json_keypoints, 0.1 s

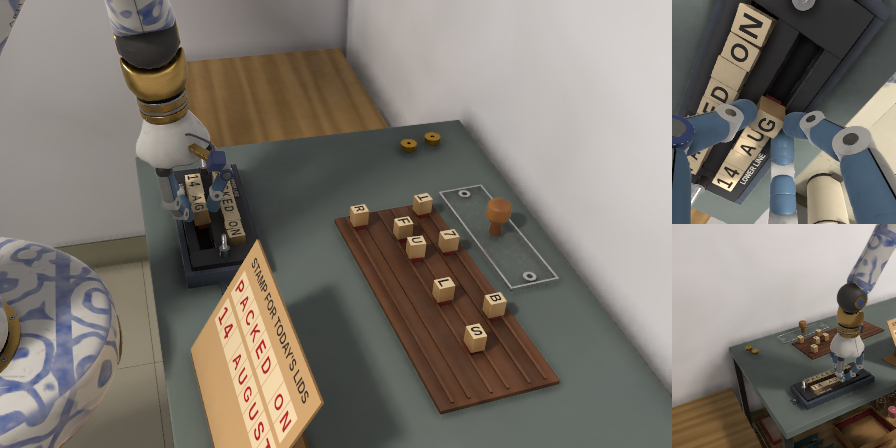R 334 262 854, 11 1 -99, -99 0 -11, 16, tips 0 -30 147, 7 3 147, -9 4 147. Base. Camera 270 -631 1499, 23 76 -61, 96 -27 3
{"arm": {"points": [320.9, 260.1, 973.2, 351.9, 261.8, 855.9, 316.1, 261.7, 852.0], "thumb": [0.0, -30.4, 147.0], "index": [7.1, 3.4, 147.0], "middle": [-9.0, 3.8, 147.1]}, "base": [0.0, 0.0, 0.000]}

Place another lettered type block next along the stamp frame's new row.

{"arm": {"points": [319.9, 261.0, 972.4, 343.6, 262.5, 854.4, 323.0, 262.5, 852.0], "thumb": [0.0, -25.6, 145.5], "index": [6.1, -0.8, 145.6], "middle": [-8.8, 1.7, 146.5]}, "base": [0.0, 0.1, 0.000]}
